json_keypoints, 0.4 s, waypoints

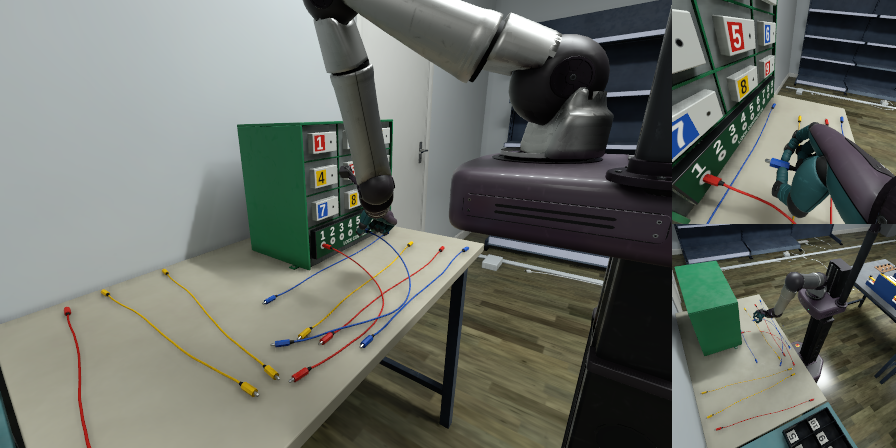R 468 -117 118, 51 -6 -86, -4 -100 4, 2, tips 19 34 106, 20 56 108, 6 45 63, -10 43 56, -22 41 51. Base. Camera -9 576 418, 61 -73 -31, -77 -63 -3
{"arm": {"points": [406.7, -110.1, 221.3, 468.8, -106.1, 118.1, 467.8, -127.7, 118.9], "thumb": [18.6, 34.0, 106.2], "index": [19.7, 56.1, 108.1], "middle": [6.3, 45.2, 62.7], "ring": [-10.0, 42.7, 56.1], "little": [-21.7, 41.4, 51.0]}, "base": [0.0, 0.0, 0.000]}

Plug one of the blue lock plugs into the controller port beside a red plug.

{"arm": {"points": [469.7, -124.2, 161.6, 531.9, -120.7, 58.5, 531.0, -140.6, 59.2], "thumb": [18.9, 41.5, 102.1], "index": [20.1, 47.9, 103.6], "middle": [6.3, 44.4, 63.2], "ring": [-10.1, 43.4, 55.5], "little": [-21.3, 41.4, 50.9]}, "base": [0.0, -0.1, 0.000]}
